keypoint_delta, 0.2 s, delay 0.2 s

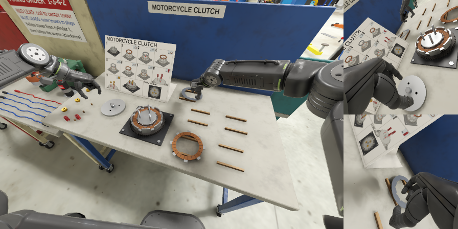R 114 420 501, -4 100 -2, -28 1 96, 18, tips 14 18 90, 14 61 91, 5 37 62, -8 34 55, -18 33 49. L -343 359 436, 2 100 -4, -82 0 -57, 27, tips 13 -12 105, 13 -66 105, 5 -36 62, -8 -34 56, -18 -33 50. Base. Camera 510, 0 75 66, 100 0 0

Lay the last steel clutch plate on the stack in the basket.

R528536554511500512502499499t500500501i500500500m500500501r500500501l500500501 L468499500492500522496500493t501500500i500500500m500500500r500500499l500500500 B500500500
